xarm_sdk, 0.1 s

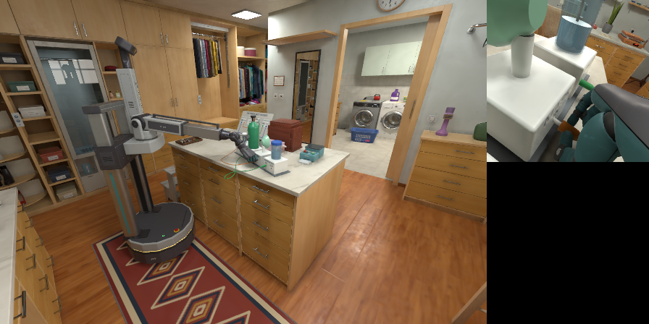R 870 -287 913, 28 18 -94, 52 -85 -1, 0, tips 18 37 104, 18 60 105, 7 32 69, -8 29 64, -17 31 56. Base. Camera 686 -1610 1475, 7 92 -39, 100 -9 -3
arm.set_servo_cartesian([869.9, -287.2, 912.8, -179.6, -19.6, 31.4])
arm.set_gripper_position(0)
arm.move_thumb(18.3, 36.5, 103.5)
arm.move_index(18.5, 60.2, 104.6)
arm.move_middle(7.1, 32.4, 69.3)
arm.move_ring(-7.8, 28.9, 63.8)
arm.move_little(-17.0, 31.2, 56.3)
base.move(0.0, 0.0, 0.0)

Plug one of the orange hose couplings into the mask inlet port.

arm.set_servo_cartesian([871.8, -286.7, 914.0, -179.6, -19.7, 31.4])
arm.move_thumb(18.9, 47.6, 94.6)
arm.move_index(20.5, 49.0, 99.5)
arm.move_middle(7.1, 32.6, 69.1)
arm.move_ring(-8.0, 29.0, 62.7)
arm.move_little(-16.3, 31.2, 57.1)
base.move(0.0, 0.1, 0.0)
